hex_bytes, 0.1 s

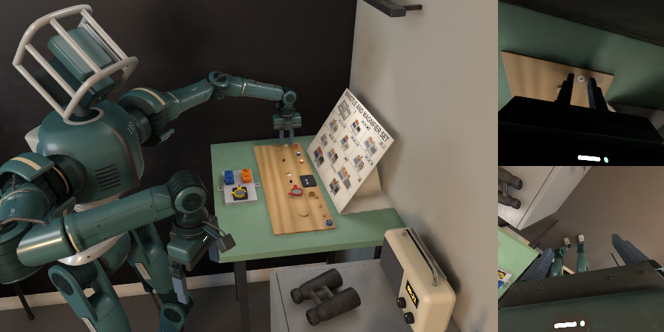R -127 644 609, 0 100 0, -43 0 -90, 110. L 121 877 1562, 0 100 0, 99 0 10, 26. Base. Camera 904, -2 54 84, 100 4 0

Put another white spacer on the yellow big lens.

8008008008008008000008007FD813800800800C27800800800
